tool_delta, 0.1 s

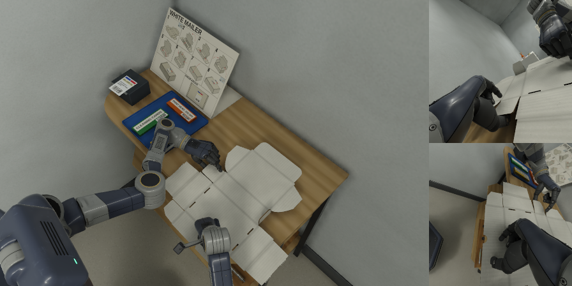R -36 1161 455, 2 99 -10, -28 10 96, 25, tips 15 19 125, 15 74 125, 6 44 74, -10 40 66, -22 39 59. L -1 1129 717, 58 74 -33, -65 67 37, 25, tips 15 -19 124, 15 -75 126, 6 -44 74, -10 -40 66, -21 -39 59. Base. Camera 2019, 0 80 60, 100 0 0

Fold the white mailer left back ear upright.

R494503484499499498501t500501500i500500500m500500500r500500500l500500500 L500500499500500500499t500500501i500501500m500500500r500500500l500500500 B500500500
